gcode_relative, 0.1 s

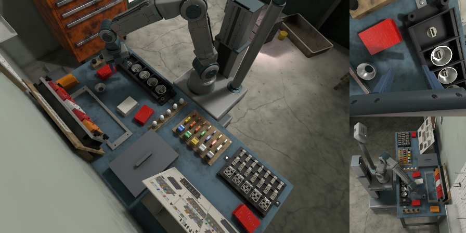R 401 -281 83, -1 0 -100, -95 31 1, 60. Base. Camera 713 377 873, -36 -30 -88, -71 70 5

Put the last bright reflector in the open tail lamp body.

G91 G1 X26.8 Y-4.0 Z-1.9 A0.0 B0.1 C-5.6 S60.2
